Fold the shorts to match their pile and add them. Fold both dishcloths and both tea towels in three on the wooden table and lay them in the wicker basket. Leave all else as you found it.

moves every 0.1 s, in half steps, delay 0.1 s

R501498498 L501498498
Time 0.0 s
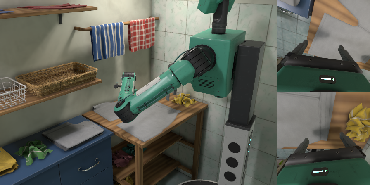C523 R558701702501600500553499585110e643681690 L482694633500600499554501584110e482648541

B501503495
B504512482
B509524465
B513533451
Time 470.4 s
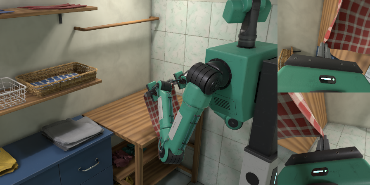C523 R556666684472548583462415536002e637690598 L507666632459551575539585463002e534689515

R466512532 L465512531500500497500
R466516532500500497500 L468516530498500496500
R466518532498500496500 L468518530
R466518532 L465518531498500499500
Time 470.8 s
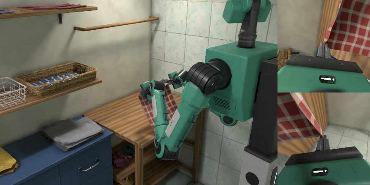C523 R549669692473550582460417537002e631687604 L499669639460553574540583462002e529687520

R466520532498500499500 L465520531497500497500
R466520532498500499500 L466520532e487490526
R468520530497500497500 L468520530498500499500e490490525
R468522530 L468522530498500499500e487488526
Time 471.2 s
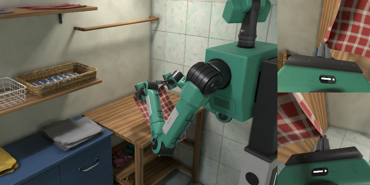C523 R541675699474552581458418539002e625683609 L490674647460555573541582461002e526685525

R468522530498500499500 L468522530498500499500e483486527
R466520532497500497500 L468520530497500497500e485486529
R466520532 L468518530498500496500
R468518530497498497500 L466520532498500496500
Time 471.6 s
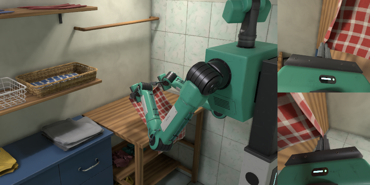C523 R533680707475554580457419541002e619679614 L483680654461557572543581459002e523682531

R468518530497498497500 L466520532497500497500
R468518530497500497500 L468518530497500497500
R468522530497500497500 L468518530497500497500
R466520529498500496500 L469520532497500497500
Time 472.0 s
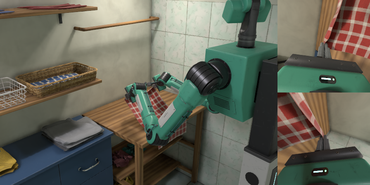C523 R526685714476556579455421542002e613673620 L475685662463559571545579458002e519678538

R468520530497500495500 L470520530497500497500
R468520530 L470520530498500496500
R469520529497500497500 L469520529497500495500
R471518526497500497500 L470518527
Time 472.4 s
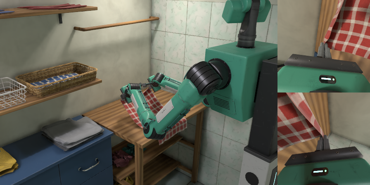C523 R518690721478558578453423544002e606664627 L468690669464562570547577456002e516672545

R482510516 L482510516
hold
L504496498
R505496497
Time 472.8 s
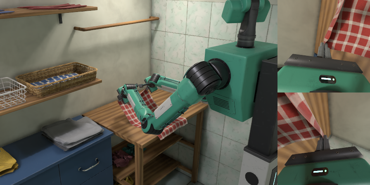C523 R514692725478559577452424545002e603660629 L464692672465563569548576455002e515671547

hold
L501500498498500499500
L501498498
R503498500
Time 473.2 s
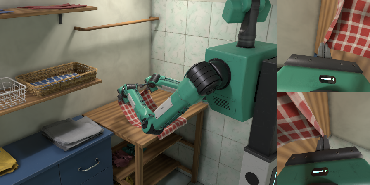C523 R514692724478559577452424545002e603660629 L464692672465563569548575455002e515670547

hold
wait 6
R502496501498498499500 L500498500
R499496504497498497500 L497498503
R498496506496500499500 L496496505498500499500
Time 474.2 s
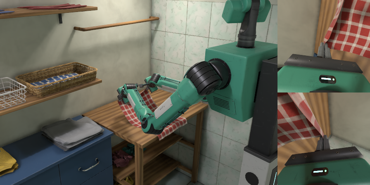C523 R514692725478560577452425545002e603659629 L464692672465564569548575455002e515670548

R498496506 L497496503
L499498502
hold
hold
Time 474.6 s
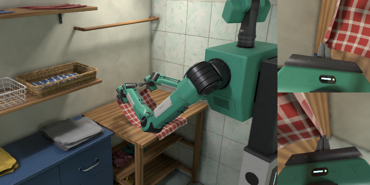C523 R514692726478561576452426546002e602658630 L463692673466564569548575454002e514669549

hold
hold
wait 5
R513498490 L513498487497500500500
R524500480498500499500 L523500478
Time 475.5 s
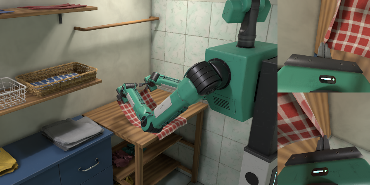C523 R514692726478561576451426546002e603659630 L463692672465565568548574454002e515670548

R529502474 L527500473498500499500
R527502476 L526500475e515518484
R526504477 L524504476
R525506479500500497500 L526506477498500499500
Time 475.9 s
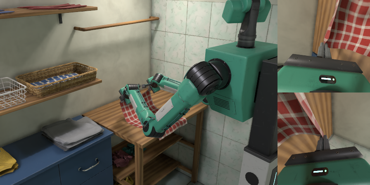C523 R520693720479562575451426547002e608666625 L469693667466565568549574453002e518674543

R528508479e514520480 L524508476
R526508477 L524508476498500499500
R526510477 L524510476
R526512477498500499500 L526512477498500499500
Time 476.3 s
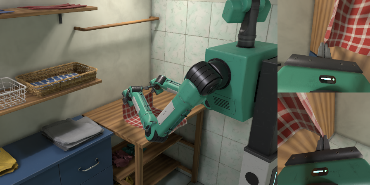C523 R525695715479562575450427547002e612672620 L474695662466566567549573453002e520678538

R525518479 L526516477498500499500
R525520479498500499500 L526520477498500499500
R525524479 L525524479498500499500
R523526478498500499500 L525526479
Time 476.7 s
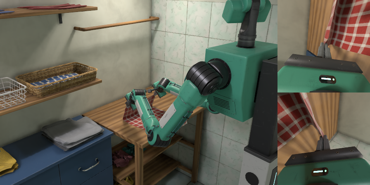C523 R530700711480563575449428548002e617676616 L479700657467567566550572452002e523681533

R523528478 L524528476498500499500
R523528478498502499500 L524528476
R525526479 L523526478498500499500
R525526479498500499500 L523526478
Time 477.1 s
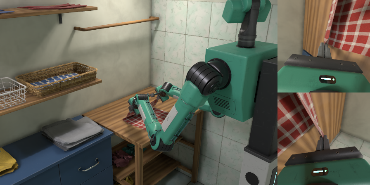C523 R535706706481564574449429549002e621680612 L484706652468568566551571451002e526684528

R525526479 L523524478500500497500
R524522480500500497500 L525522479
R524524480 L523524478498500499500
R522522479 L522522479
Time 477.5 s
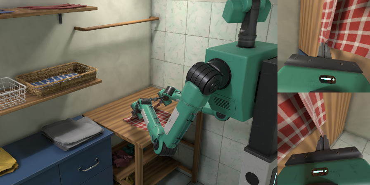C523 R540712702482565574448430549002e626684608 L489712647469569565552570451002e530687522

R522524479 L522524479e521512484
R522522479498500499500 L522524479
R522522479 L523524478498500499500
R522524479 L522522479
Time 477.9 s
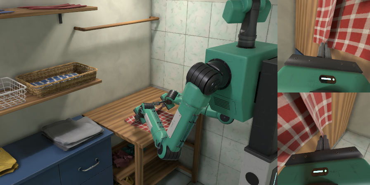C523 R544718697482566573448430549002e631687604 L494718643469570565552570450002e534689518

R524524480 L524522480
R522520482 L522520482
R514512489 L514512486
L505504494
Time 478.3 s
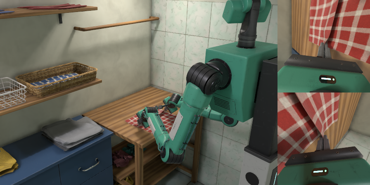C523 R548722693482565573448430549002e635689601 L498722639469570565552569450002e537690514

hold
hold
hold
hold
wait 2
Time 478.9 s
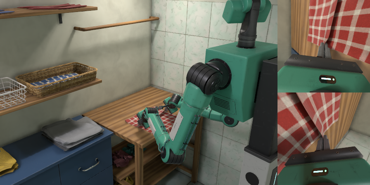C523 R548722693482566573448431549002e635689601 L498722639469570565552569450002e537690513

R501498498
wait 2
R505498497 L506498499
R507498495497500500510 L510498500500500500510
R504496495499500502507 L507496501500498500507
R500494500500500500506 L503494503500498500504
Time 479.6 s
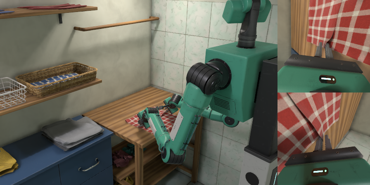C523 R549722693482566573448431550008e636689601 L499722639469570565552569450008e538691514

R499494502 L500494503
R499494502 L499494502
hold
R501496498
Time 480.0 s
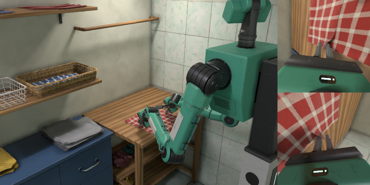C523 R548721693482566573448431550015e635689601 L499721640469570564553569451016e538691514

hold
hold
hold
R509496492502500501500 L506494492502502501500
R515492484503500503503 L513492484503502503503
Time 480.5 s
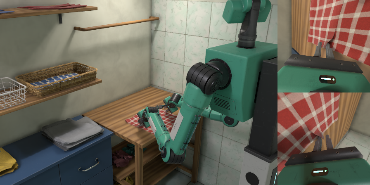C523 R549721693482566573448431550015e636689600 L499721640469570565552569451016e538691514

R519492479503500503500 L518490478
R522492476503500503500 L519490477503500503500
R524492476503500503500 L522492476
R529494474502498504506 L524492476503500503506
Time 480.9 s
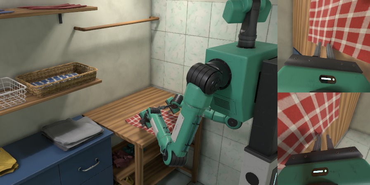C523 R553720688481564574449429548018e641691596 L502720635468568566551571452019e540692508

R534494471503492513500 L531494471505496509500
R539492467505486519505e575514468 L538492466507490516505
R547492461505482522500e589510466 L545490460508488519500
R552492457505482522505 L551490453508488522505
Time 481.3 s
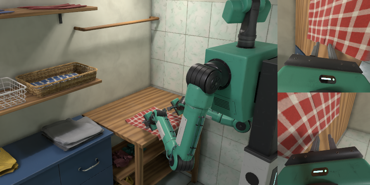C523 R560718682469560574453422543029e657694589 L509718628460562567547577457030e553694500

R555492454505482522500 L553492450508488522500e604502458
R555492452505482522505 L555494452508488519505e608496461
R553494453504480524500 L553496453508488519500
R551494456504480524505 L549494455509488520505
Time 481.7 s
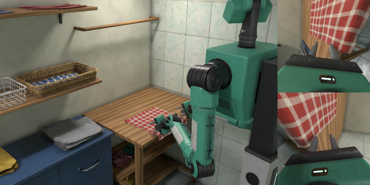C523 R572717671449550570462414534039e681693583 L521717618445551567538586466040e575693490

R543496463507482523500 L541496459509488520500
R535498469507484523505 L533498465509488520505
R529504474512490523500 L525504472512492523500
R523510478518496522505 L522512476518496522505e541482481
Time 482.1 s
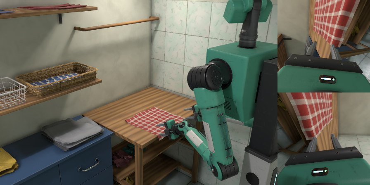C523 R581716664433536565474407525049e695689576 L530716609433536565527593475050e595687486

R519518479521500522500 L520520478521500522500
R515524481522500520505 L518524481521500522505
R513528484521500522500 L511528486521500522500
R509530489521500522500 L506528492522500523500
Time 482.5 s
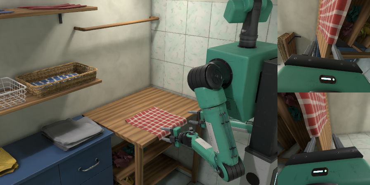C523 R585721660428514568490401510059e685688557 L534721605428515568511599490060e587689480

R504530495521502522500 L503528497521500522500
R498528499519502521500 L500528500519500521500
R496530502519500521500 L497530503519500521500
R496528505518500519500 L496528505516500518500
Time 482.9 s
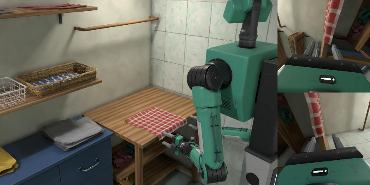C523 R586728659427492568506400495059e669690553 L535728605428492569495600506060e572692485

R497518503511500512500 L497516503510500510500
L500504500
hold
L500498497
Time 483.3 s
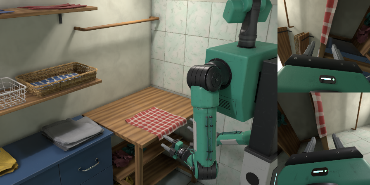C523 R585732659428482567513402488059e665691556 L534731605429483568488599512060e569693489

hold
hold
L500500500
R500498500 L499500502
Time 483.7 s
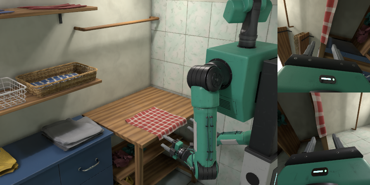C523 R585732659428482567513402488059e665691556 L534731605429483568488599512060e569693489

L500498500502500501500
hold
hold
R491498505 L492498507
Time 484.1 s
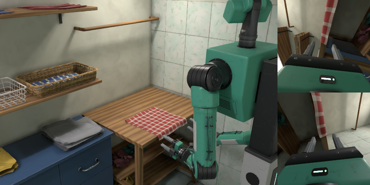C523 R585732660428482567513402488059e665691556 L534731606429482568488598513060e569693489

R483496512 L486498514
R483494515 L483496517
R487494513 L487494513
R491492508 L491490508499498502500
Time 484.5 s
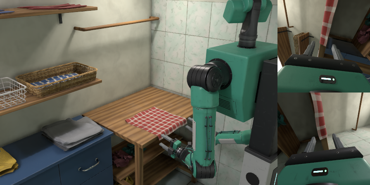C523 R582731662428482567513402488059e663692559 L531731609429482568488598512060e567693492

R495488503 L496490505
R497482500 L499484502
R498476499 L500478500e512498489
R503476497 L503476497
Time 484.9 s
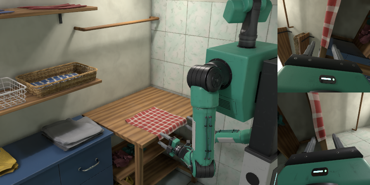C523 R580728663428482567513402488059e663692558 L530728610428483568487598512060e569693491

R507480495500500500496 L505478494500500500496
R508484493 L506482492
R506484492500500500493 L506486492500500500493
R505486494 L507488495
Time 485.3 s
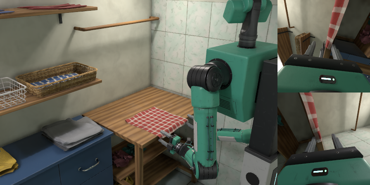C523 R581724662428483568513402488050e665691556 L531724609428483568487599512050e570693488

R505490494500500500488 L507490495500500500488
R503492497497500497500 L503492497498500496500
R501496498494500495482 L501496498495500493482
R499500502493500492500 L499500502493500492500
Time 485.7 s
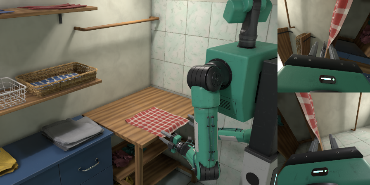C523 R582723662428485568511401490028e668691555 L531723608428485568489599510029e572692487

R497506503493500492490 L496506502493500492490
R497508503 L496508502494500495500
R499508502498500499490 L499508502497500497490
R498508499 L500508500
